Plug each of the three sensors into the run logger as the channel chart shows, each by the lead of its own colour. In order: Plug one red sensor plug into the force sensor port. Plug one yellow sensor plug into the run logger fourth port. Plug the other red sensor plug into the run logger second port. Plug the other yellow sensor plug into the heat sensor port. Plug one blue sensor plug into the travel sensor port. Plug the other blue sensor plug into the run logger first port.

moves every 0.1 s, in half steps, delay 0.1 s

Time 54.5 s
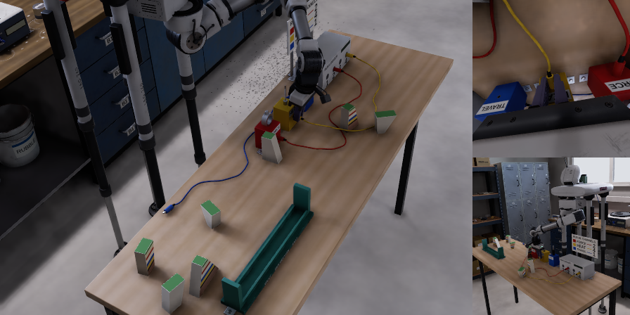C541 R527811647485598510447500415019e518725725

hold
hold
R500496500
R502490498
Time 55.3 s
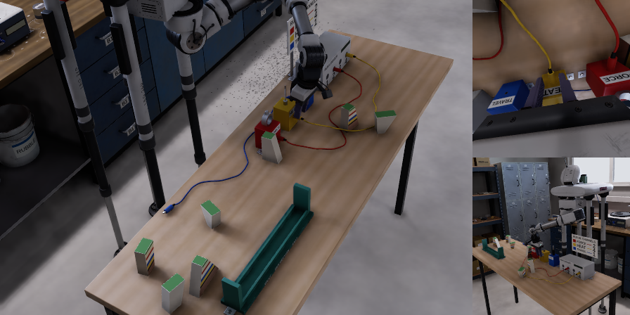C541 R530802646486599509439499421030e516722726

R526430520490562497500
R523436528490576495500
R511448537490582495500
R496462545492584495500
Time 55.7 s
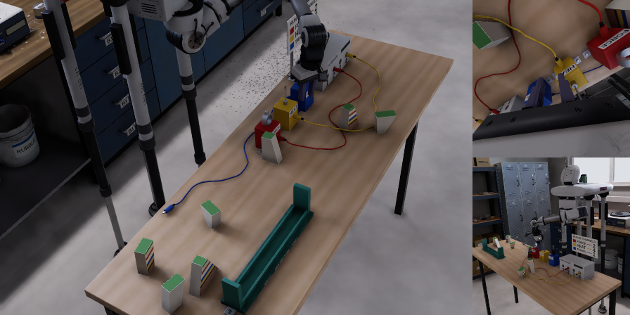C541 R534789651493600507408497460027e511719733

R481476554492584495500
R471486559493586493500
R465492561495586492500
R463496561497586492500
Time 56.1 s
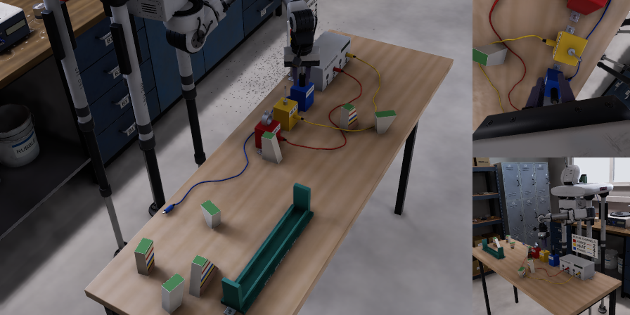C541 R529785663501600503402501520027e501723747

R463502563499584490500
R463506563501584490500
R463512561503582490500
R467516557505576490500
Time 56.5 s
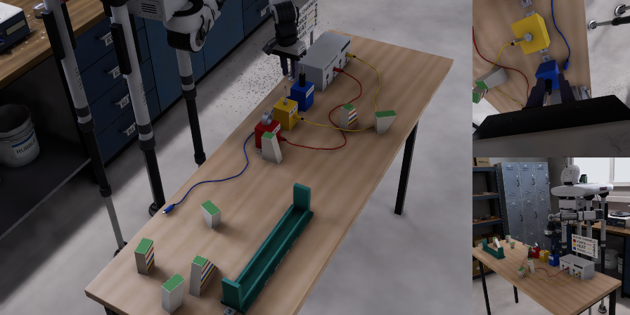C541 R521786676510600500431507572027e486731761

R476530550505562492500
R488550541504542496500
R497562530504524498500
R502562522
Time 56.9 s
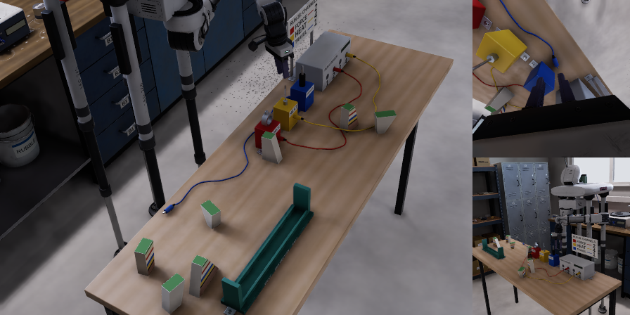C541 R518795685514599499458507591027e474739768

R505548514
R505530508500500500500
R502514502
hold
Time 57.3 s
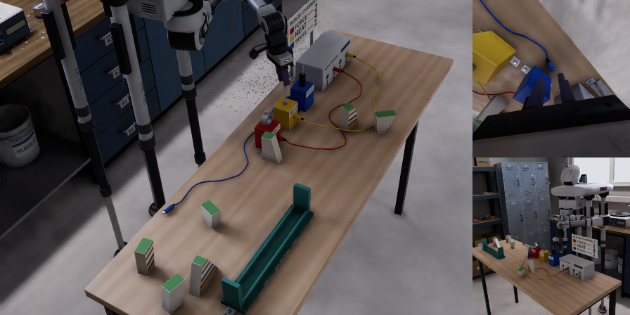C541 R518802687514599499460507591027e472743769

hold
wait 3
R502508500500500500495
R502518500
R504542498502500500500e512528497
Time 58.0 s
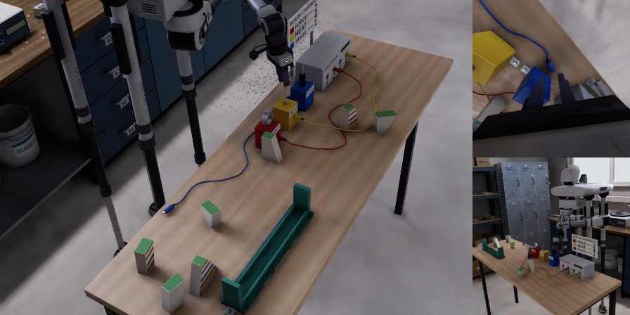C541 R519804686514599499459507591027e473744769

R506562495
R506568495502500498500
R504558498502500498500
R500540498
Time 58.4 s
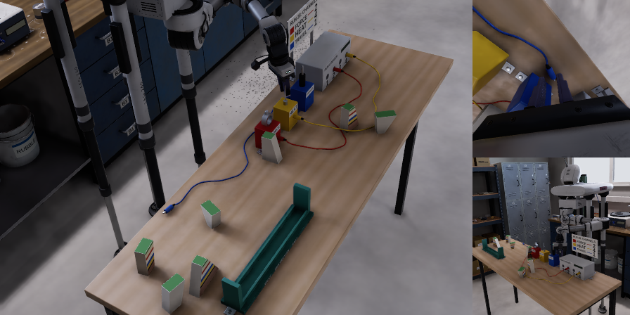C541 R520815686515599500460506591022e475750768

R500524500
R500510500
hold
R500500500
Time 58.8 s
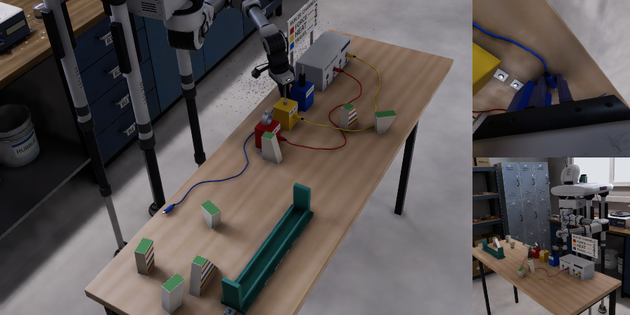C541 R519820686515599500460506591022e476752768

R500500500500500500478
hold
hold
hold
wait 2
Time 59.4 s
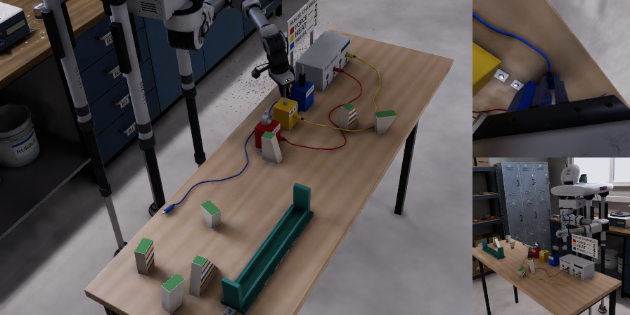C541 R519820685515599500460506591012e476752768

R500498500
R500490500
R500478500
R498458502
R498440502
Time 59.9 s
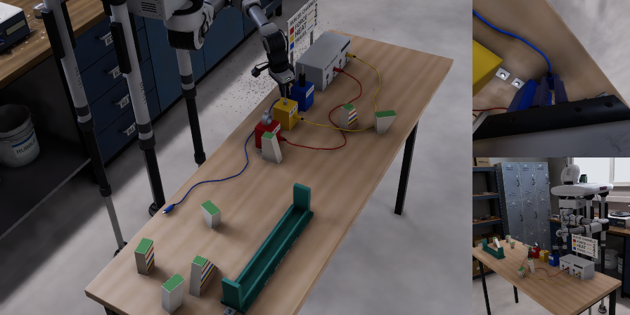C541 R519817686515599500460506591012e475749768

R498448502
R498466500
R500486500e498498500
Re502504498
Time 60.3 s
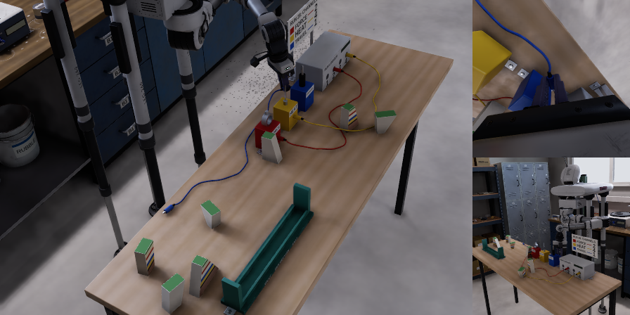C541 R519807686515599501460506591012e475745768

R500500500
hold
hold
hold
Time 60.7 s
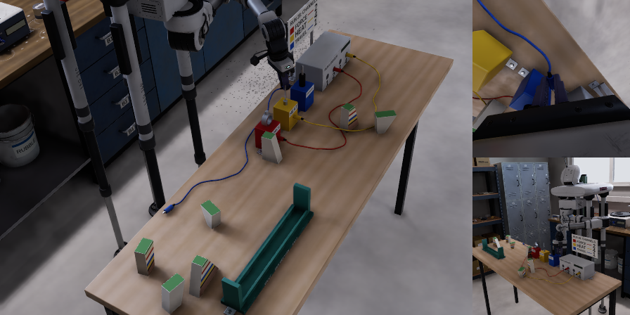C541 R519807686515599501460506591012e475745769

R500494496500498500500
R497484494500492502500
R495464484498480502500
R494442474496466504500
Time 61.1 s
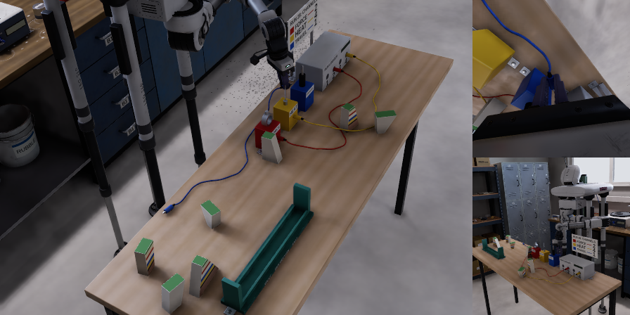C541 R519804684514599501453506588012e477743768

R489418463495452507500
R488404455495442507500
R495400448495438507500
R507404445497438508500
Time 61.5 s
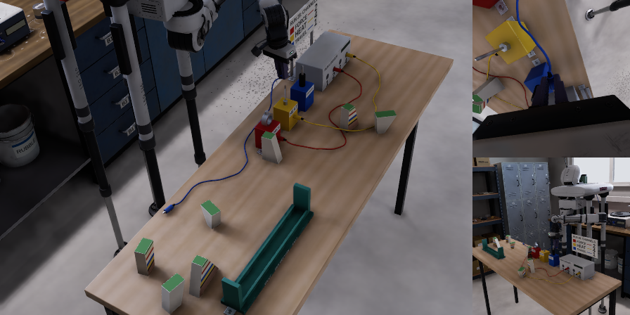C541 R517785676510599502423506564012e486732761

R527416437497438508500
R546432432497436506500
R563456436499436506500
R572480446501436506500
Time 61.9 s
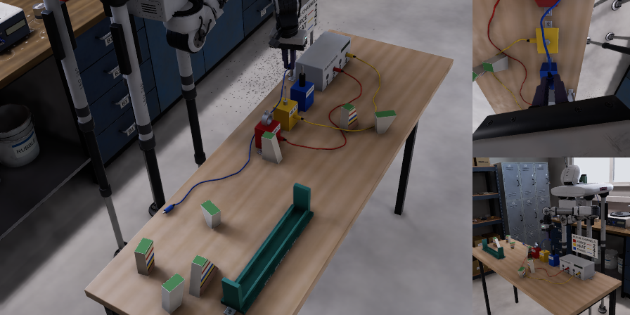C541 R525771663503600504403502524012e499718747

R581514461500436504500
R582544477500436502500
R578570493502436504500
R567586508502438504500
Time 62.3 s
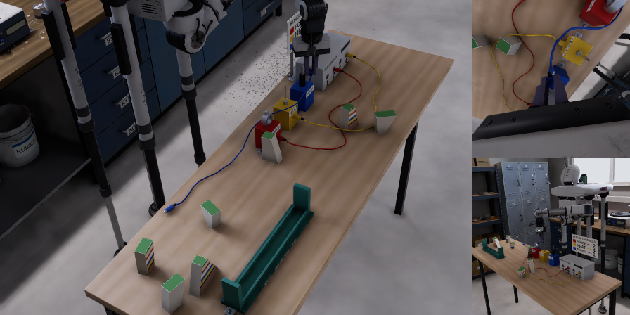C541 R541778657497600505402498478012e507717737

R556598519504438504500
R544604526504436502500
R527598528506436501500
R509588529506440501500
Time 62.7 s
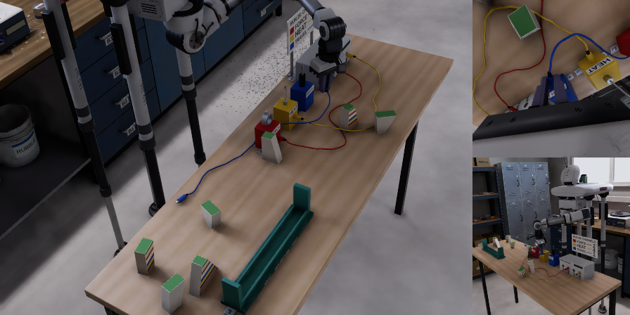C541 R551798662492599506422498437012e511725735

R492570527506448501500
R484554523506456501500
R485532515504472502500
R493516507502486502500
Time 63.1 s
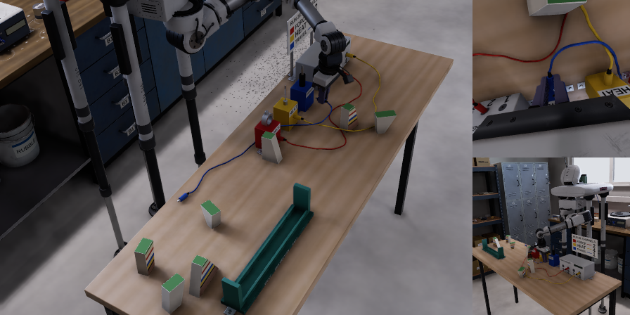C541 R548810666489599507445500416012e511728737

R496506502
R498502500500498500500
hold
hold
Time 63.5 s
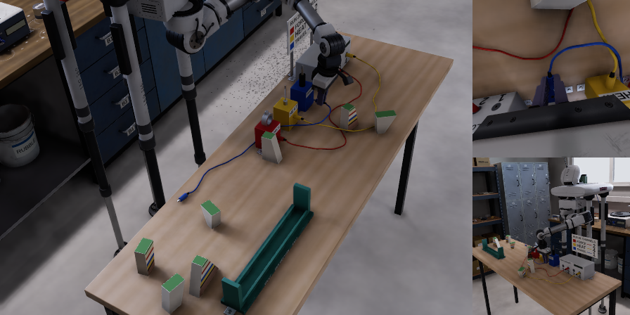C541 R548811666488599507447500415012e511728737

hold
R498498504
R497498506
R495500510
R493500513
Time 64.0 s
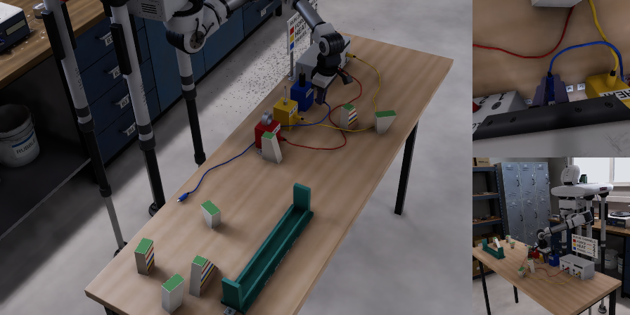C541 R547810668488599507447500415012e510728738

R493500515
R491500513
R491500509
R489500507
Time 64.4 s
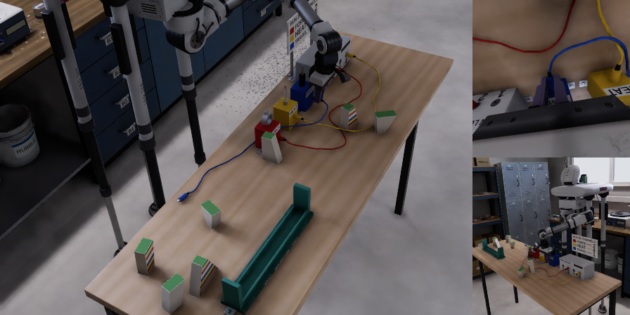C541 R546811670488599507447500415012e508728741

R489500507e493504511
R487500509
R481500512
R477500516
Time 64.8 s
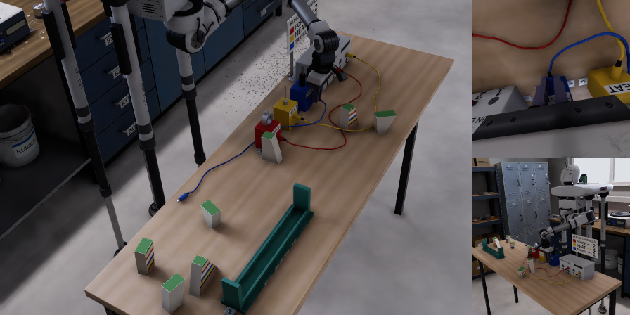C541 R544810671490599506447500415012e506728743

R472500519
R468502521
hold
hold
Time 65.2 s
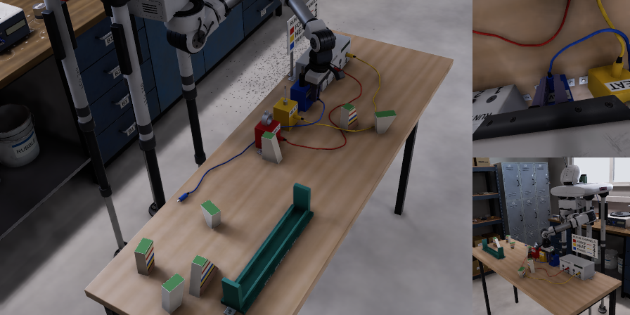C541 R543810671492600505447500415012e505727744

R481500512
R489500507
R496500502
R502500500
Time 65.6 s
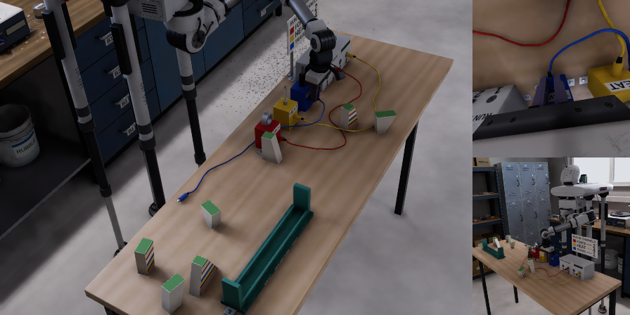C541 R543810671490599506447500415012e506728744

R502500498
hold
R502498500
hold
R502498500500500500518
hold
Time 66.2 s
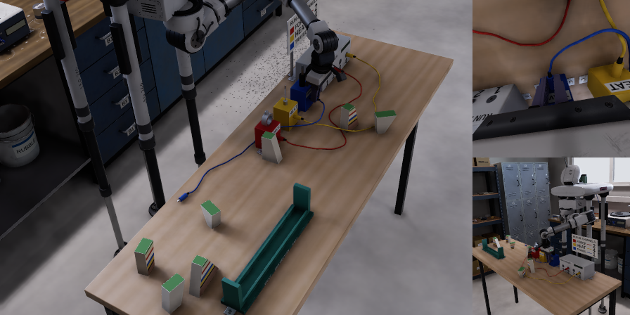C541 R543811672488599507447500415012e507728742

hold
R502492498
R506482495
R509462489498508500500
R510440479496518500506
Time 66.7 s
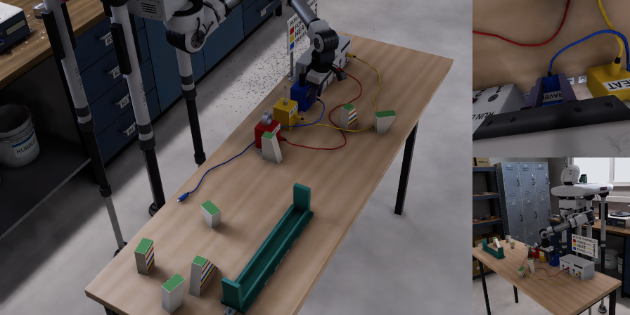C541 R544808671488599507447500415030e507726742

R509422461494540503500
R501416446492560505500
R486426429488576505500
R469444418486584503500
